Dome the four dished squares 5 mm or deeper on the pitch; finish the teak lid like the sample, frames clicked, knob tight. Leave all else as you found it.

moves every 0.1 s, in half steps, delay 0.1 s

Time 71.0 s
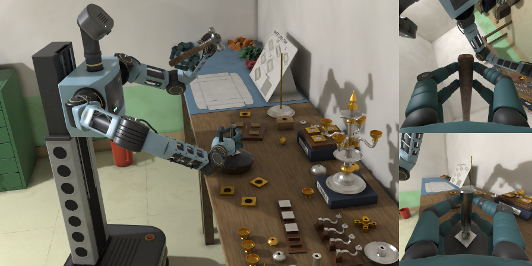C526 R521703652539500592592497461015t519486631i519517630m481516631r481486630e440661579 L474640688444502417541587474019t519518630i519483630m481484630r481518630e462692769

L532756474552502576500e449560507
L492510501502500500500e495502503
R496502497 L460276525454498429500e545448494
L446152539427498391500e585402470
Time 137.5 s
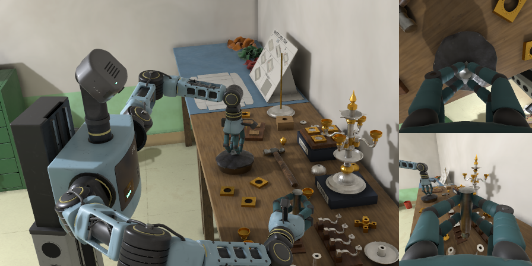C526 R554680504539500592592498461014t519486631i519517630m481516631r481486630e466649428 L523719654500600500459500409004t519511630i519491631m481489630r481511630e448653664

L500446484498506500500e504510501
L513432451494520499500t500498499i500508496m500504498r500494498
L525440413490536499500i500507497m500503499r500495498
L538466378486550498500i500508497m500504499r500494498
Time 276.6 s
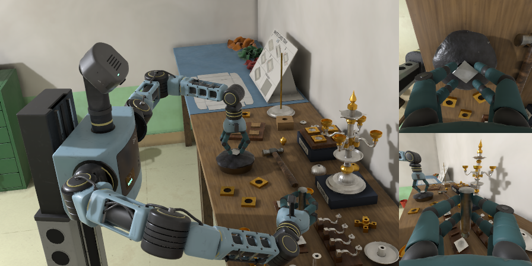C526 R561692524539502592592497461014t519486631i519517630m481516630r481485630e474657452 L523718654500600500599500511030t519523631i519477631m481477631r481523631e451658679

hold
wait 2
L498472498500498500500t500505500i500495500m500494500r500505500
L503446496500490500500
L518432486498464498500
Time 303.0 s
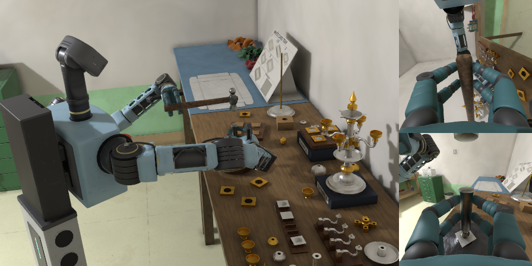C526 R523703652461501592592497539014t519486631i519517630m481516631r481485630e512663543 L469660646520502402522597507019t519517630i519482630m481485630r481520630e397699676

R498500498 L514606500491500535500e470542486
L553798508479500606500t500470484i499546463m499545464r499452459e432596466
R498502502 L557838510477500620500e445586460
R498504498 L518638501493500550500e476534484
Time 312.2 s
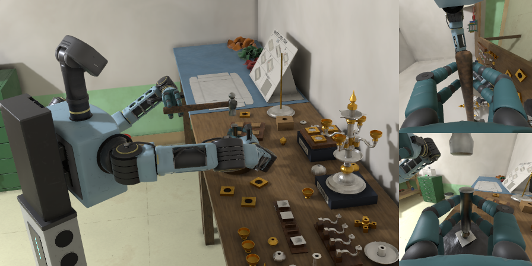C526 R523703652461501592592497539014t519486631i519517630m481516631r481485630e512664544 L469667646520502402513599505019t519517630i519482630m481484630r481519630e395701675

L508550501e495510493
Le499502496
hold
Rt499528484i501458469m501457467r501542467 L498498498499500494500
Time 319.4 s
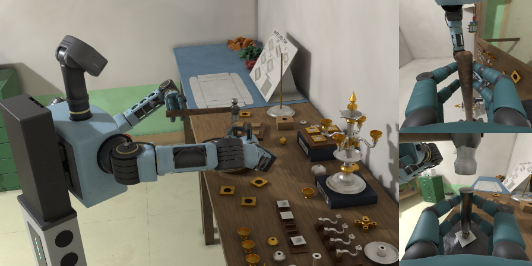C526 R523703652461501592592498539014t518486631i519517630m481516630r481485630e512664544 L472675647519501402504600502019t519517630i519482630m481485630r481519631e396703673

R498500498
L496486499501500490500e499492508
R498502498 L484428500504498470500
L470354500508498443500
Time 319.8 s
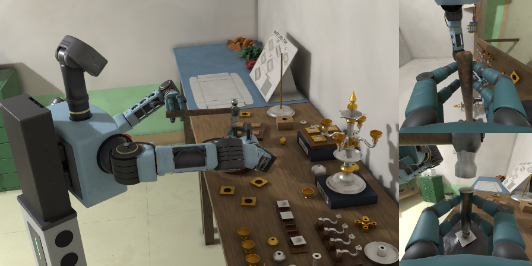C526 R523703652461501592592497539014t518486631i519517630m481516630r481485630e512664544 L472675647519502402504600502019t519517630i519482630m481485630r481519631e396702674

L454264497513498407500
R498500498 L449242493515500397500
L479402495504500456500e525468508
R498502498 L520622501492500541500e465542489
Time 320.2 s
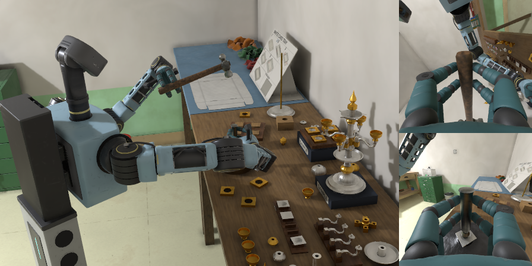C526 R523703652461501592592497539014t518486631i519517630m481516630r481486630e512664544 L466643647520500402543590509019t519517630i519482630m481485630r481519630e402693677

L557806510482498611500e433592472
L561840513483500623500e450578467
L518638501495500550500
L471384492508500457500
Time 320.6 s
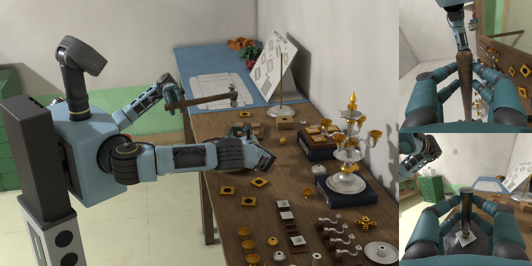C526 R523703652461501592592497539014t518486631i519517630m481516630r481485630e512664544 L473675648520501402505600502019t518517630i519482630m481485630r481519630e396702674

L441200488520498390500t501469484i499545464m499547464r499454460e552424530
R498500498 L433168488518500375500t501471485i499547463m499542467r499450458e577396529
R498500498 L469366492508502447500e531458512
L514606500493500535500e471538488
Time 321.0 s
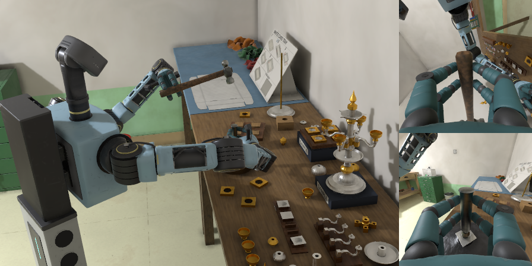C526 R523703652461501592592497539014t518486631i519517630m481516631r481486630e512664544 L467645647521501402541591510019t519517630i519482630m481485630r481520630e401694678

R498502500 L555798510483498607500t500470484i499546463m499545465r499452459e437590471
L559836510483498621500e450580465
R498504498 L518636501495500548500e480530487
L473384492508500457500i499546462m499543466r499451458e516474512
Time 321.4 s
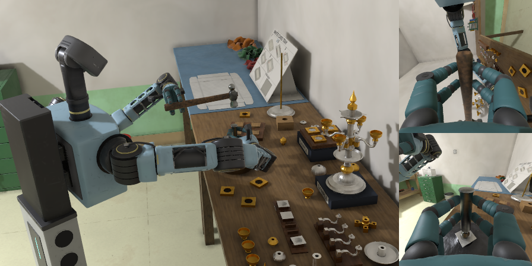C526 R523703652461501592592497539014t518486631i519517630m481516630r481485630e512664544 L473675648520502402505600503019t519517630i519482630m481485630r481519630e395702674

R498502498 L441200488518500389500t501469483i499545464m499546464r499453460e554422532
R498500498 L435168489518502375500t500471484i499547462m499542467r499450458e577396529
L467366491508502447500e533460511
L514604500495500536500e473538488
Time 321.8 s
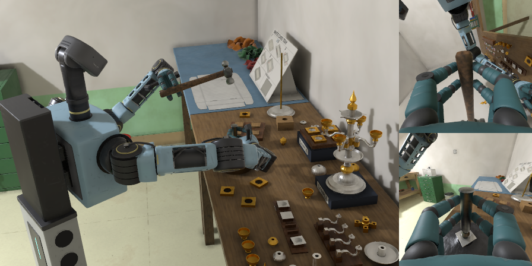C526 R523703652461501592592497539014t518486631i519517630m481516630r481486630e512664544 L467645647521501402541591509019t520517630i519482630m481486630r481520630e401693678

R498502500 L555798510485498607500i499546463m499544466r499452459e438592467
L561836513483498621500e450578465
R498504498 L518638501493500550500e478532485
R499502496 L471384492508500457500e512476514
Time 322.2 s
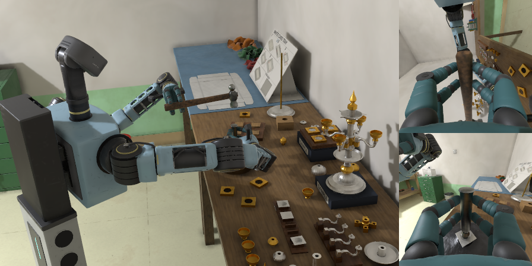C526 R523703652461501592592498539014t518486631i519517630m481516630r481485630e512664544 L473675648520502402505600504019t519517630i519482630m481485630r481519630e396702674

L441200488518500389500i499545463m499547464r499454460e552422532
R498500498 L435168489518500375500i499547462m499542467r499450459e577396529
L469366492508502447500e531458510
L514604500493500535500e471540488
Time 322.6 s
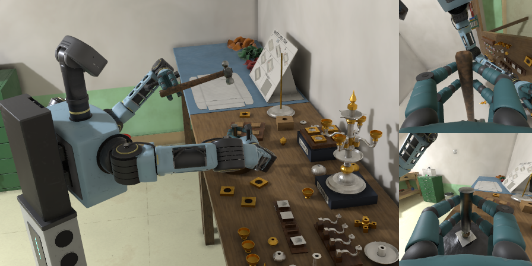C526 R523703652461501592592497539014t518486631i519517630m481516631r481486630e512664544 L467645647521501402541591510019t520516630i519482630m481485630r481520630e401693678

R498502500 L555798510483498607500i499546462m499545465r499452459e438592469
L561836511483498623500e450580465
R498504498 L518636501495500550500e478530485
L471384492508500457500e514476512
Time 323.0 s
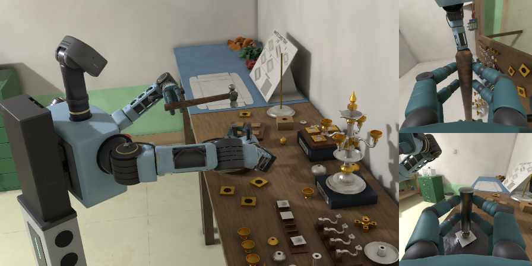C526 R523703652461501592592497539014t518486631i519517630m481516630r481485630e512664544 L473675648520502402505600503019t519516630i519481630m481484630r481519630e396702674

R498502498 L441200488518500389500i499545464m499547464r499454461e552424530
R498500498 L435170489518502375500t499472485i499547463m499542467r499450459e577396529
L469366492508502447500e533460509
L514604500493500535500m499543467r499450458e471540488
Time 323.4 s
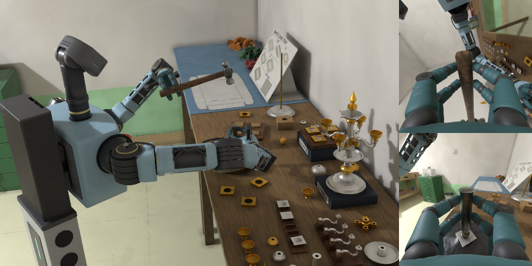C526 R523703652461501592592497539014t518486631i519517630m481516630r481486630e512664544 L467645647521501402540591510019t520516630i519482630m481485630r481520630e401693678

L555798510483498607500i499546463m499545465r499452459e436592469
L559836512483498621500e450580465
R498502498 L518638501495500550500e478530485
L471384492508500457500e514476512
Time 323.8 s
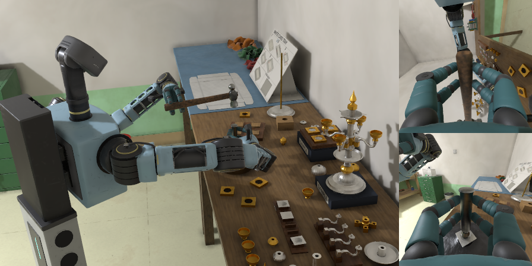C526 R523703652461501592592498539014t518486631i519517630m481516630r481485630e512664544 L473675648520502402505600504019t519517630i519482630m481484630r481519630e396702674

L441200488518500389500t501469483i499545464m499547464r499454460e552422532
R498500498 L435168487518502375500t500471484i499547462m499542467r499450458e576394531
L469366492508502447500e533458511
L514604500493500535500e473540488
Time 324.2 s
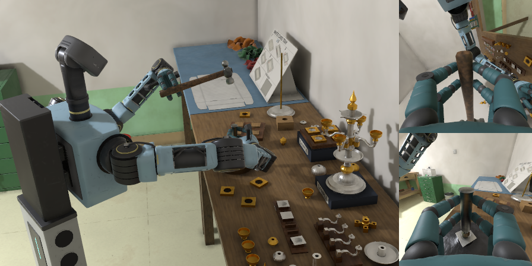C526 R523703652461501592592497539014t518486631i519517630m481516631r481486630e512664544 L467645647521502402540591510019t519517630i519482630m481486630r481520630e401693678

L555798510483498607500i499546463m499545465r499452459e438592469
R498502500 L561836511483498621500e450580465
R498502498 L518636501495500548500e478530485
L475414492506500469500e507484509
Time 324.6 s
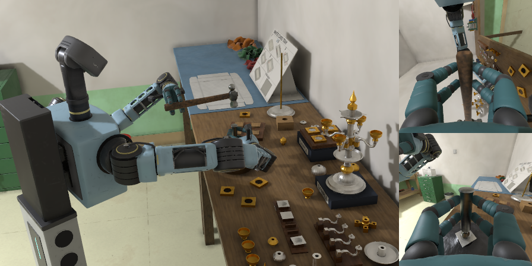C526 R523703652461501592592498539014t518486631i519517630m481516630r481485630e512664544 L473675648520503402505600504019t519517630i519482630m481485630r481519630e396702674

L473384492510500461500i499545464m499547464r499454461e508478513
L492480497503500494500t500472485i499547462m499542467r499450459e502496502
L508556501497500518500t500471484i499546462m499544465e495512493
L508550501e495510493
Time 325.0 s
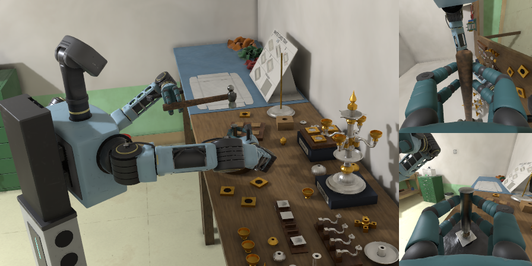C526 R523703652461501592592497539014t518486631i519517630m481516631r481486630e512664544 L470668647521504402512599506019t519517630i519482630m481485630r481519630e396701675

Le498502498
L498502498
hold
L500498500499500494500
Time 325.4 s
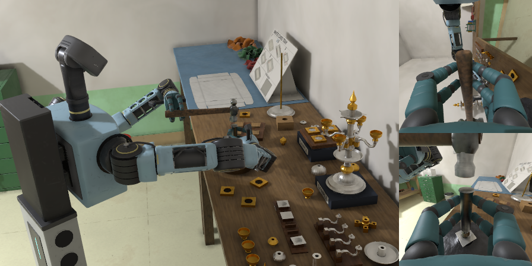C526 R523703652461501592592497539014t518486631i519517630m481516630r481486630e512664544 L472675648520504402503600505019t519517630i519482630m481485630r481519630e395702675

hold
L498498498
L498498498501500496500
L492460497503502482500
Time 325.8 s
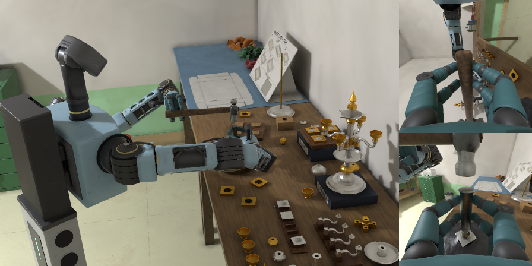C526 R523703652461501592592497539014t518486631i519517630m481516630r481485630e512664544 L472675648520503402504600504019t519517630i519482630m481485630r481519630e395702674

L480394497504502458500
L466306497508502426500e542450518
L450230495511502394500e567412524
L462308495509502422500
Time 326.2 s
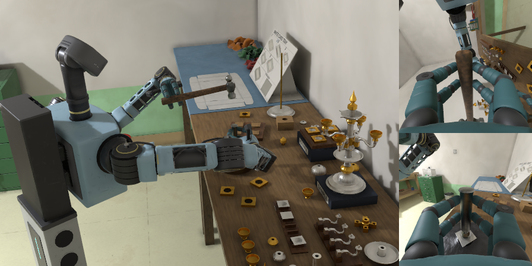C526 R523703652461501592592497539014t518486631i519517630m481516630r481485630e512664544 L469655648520501402528596507019t519517630i519482630m481485630r481519630e398699676

L499512496498500500500
L540726504488500581500
L565854509482498629500e441594463
L542754504487500591500e461556476
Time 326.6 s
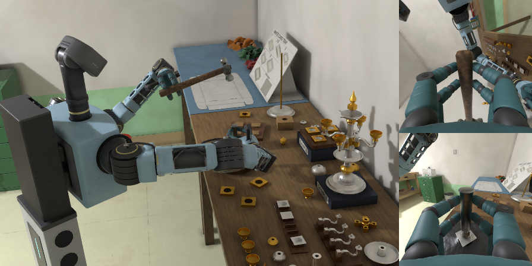C526 R523703652461501592592497539014t518486631i519517630m481516630r481486630e512664544 L470659648520501402525597506019t519517630i519482630m481484630r481519630e400696676

L495508495500500502500e492502503
L453276491514500417500e531448525
L433154490518500371500e570398534
L447254490514500403500t499472485i499547462m499542467e558422520
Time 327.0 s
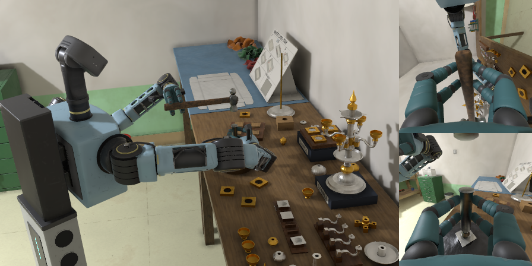C526 R523703652461501592592498539014t518486631i519517630m481516630r481485630e512664544 L470660648520501402523597505019t519517629i519482630m481486630r481520630e397700675

L491488495499500492500e500502498
L538716503487500577500t500471485m499544465r499451458e451574477
L565848509482500627500e445592464
L542752504
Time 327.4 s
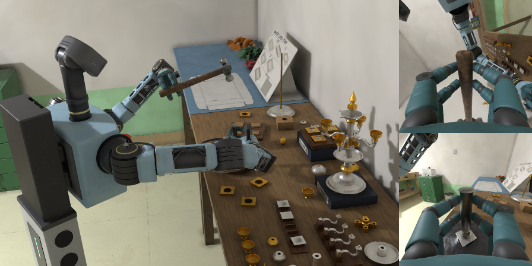C526 R523703652461501592592497539014t518486631i519517630m481516630r481486630e512664544 L470659648520500402525597505019t519517630i519482630m481485630r481519630e400696677

L493506495502500502500
L453276491514498417500e531448523
L432152492518498371500e570398534
L449252493512500403500m499542467r499450458e557420522
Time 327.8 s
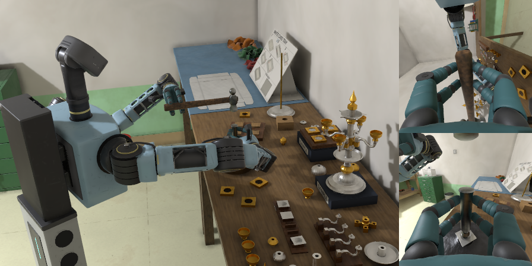C526 R523703652461501592592498539014t518486631i519517630m481516630r481485630e512664544 L470660648520501402523597505019t519517630i519482630m481486630r481520630e397701675

R498502498 L491488495499502492500e502500500
L538716503487500577500m499544466e451572477
L565848509482500627500e443590464
L542752504487500591500
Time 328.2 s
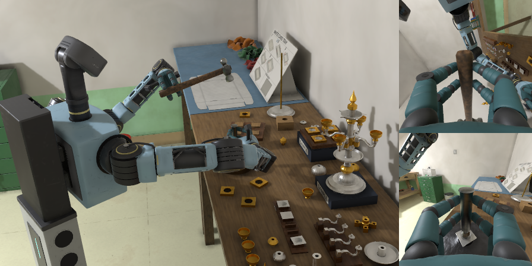C526 R523703652461501592592497539014t518486631i519517630m481516630r481486630e512664544 L470659648520500402524597505019t519517630i519482630m481485630r481519630e400696677

L493506495502500502500
L453276491514500417500
L433152490518498371500m499545464r499452459e572398534
L449252491512500403500m499542467
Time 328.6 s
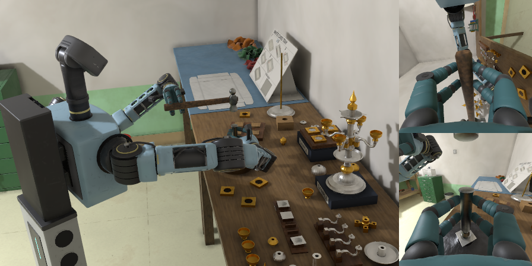C526 R523703652461501592592498539014t518486631i519517630m481516630r481486630e512664544 L470660648520500402523597505019t519517630i519482630m481486630r481520630e397701675

L491488495499500492500
L538716503489500577500m499544465e450570479
L565848509482500627500e442590466
L542752506487502591500
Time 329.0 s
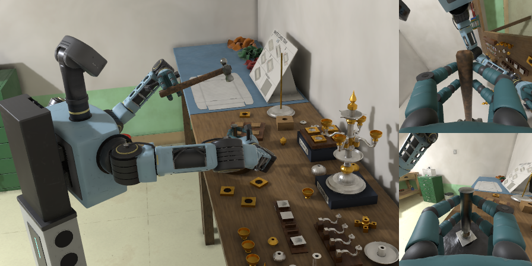C526 R523703652461501592592497539014t518486631i519517630m481516631r481486630e512664544 L468652647520500402534594507019t519517630i519482630m481485630r481519630e400696676

L492506497500500500500
L453274491514498417500t500470484i500545463e533448525
L433152490518498371500e570396536
L449252491m499542467e557418524
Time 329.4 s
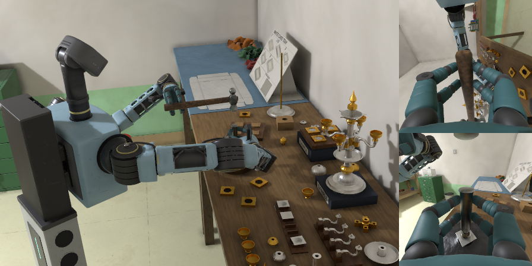C526 R523703652461501592592498539014t518486631i519517630m481516630r481485630e512664544 L470660648520500402523597505019t519517630i519482630m481486630r481520630e397701675

L491488495499502492500
L538716503489500577500
L565848509482500627500m500544465e445590464
L542750506
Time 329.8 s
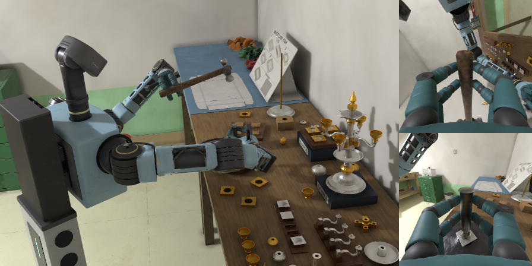C526 R523703652461501592592497539014t518486631i519517630m481516630r481486630e512664544 L470660648520500402524597505019t519517630i519482630m481485630r481519630e400696677

L493506495502500502500
L469374494508500455500
L480428495506500475500
L500526498499500506500
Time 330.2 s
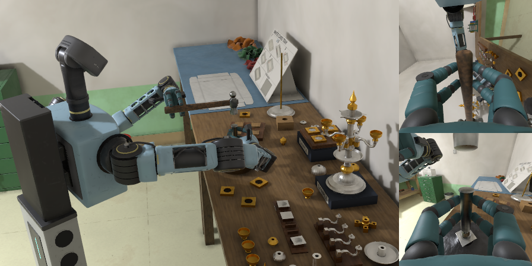C526 R523703652461501592592497539014t518486631i519517630m481516631r481486630e512664544 L471668648519501402513599504019t519517630i519482630m481484630r481519630e396701675

L510556501497500518500
R498504498 L506530501
hold
R498502498
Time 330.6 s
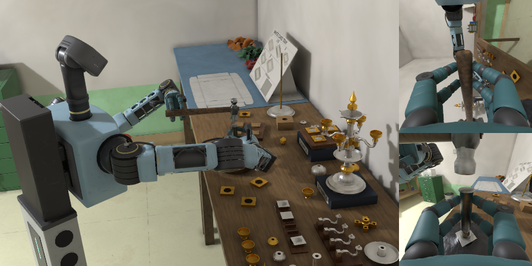C526 R523703652461501592592497539014t518486631i519517630m481516631r481486630e512664544 L472675648519502402504600502019t519517630i519482630m481485630r481519630e396702674

L498498498
L496486497501500490500
L486430498504498470500e507484511
L472358496508498443500e520464519
R496500497 L456268494511498407500e549432525
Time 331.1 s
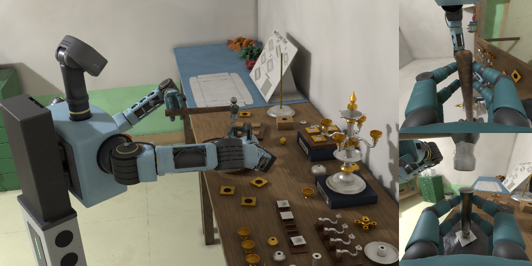C526 R523703652461501592592497539014t518486631i519517630m481516630r481485630e512664544 L471672648519502402508600503019t519516630i519481630m481485630r481519630e396702674

L449244491513500397500
L479402495504500458500
L520622501494500542500
R498502500 L557804508485500609500e438590469
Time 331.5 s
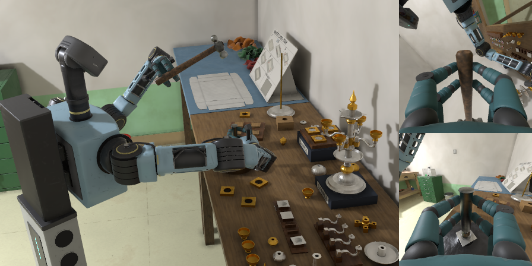C526 R523703652461501592592497539014t518486631i519517630m481516631r481486630e512664544 L465637647520500402551585510019t519517630i519482630m481484630r481518630e403691678

Ri500458471m500456466 L561838511483500623500e450576467
R498502498 L518638501493500550500e475528488
L471384492508500457500e512474514
L439200489518498389500e550424531
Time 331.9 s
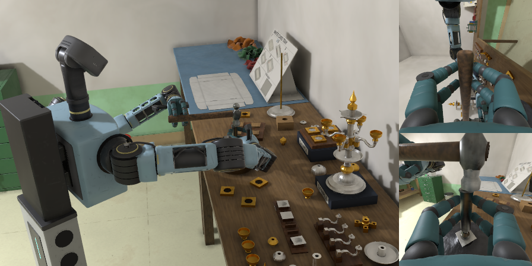C526 R523703652461501592592498539014t518486631i519517630m481516630r481485630e512664544 L474682648519501402498600501019t519518630i519483630m481482630r481516630e395703673

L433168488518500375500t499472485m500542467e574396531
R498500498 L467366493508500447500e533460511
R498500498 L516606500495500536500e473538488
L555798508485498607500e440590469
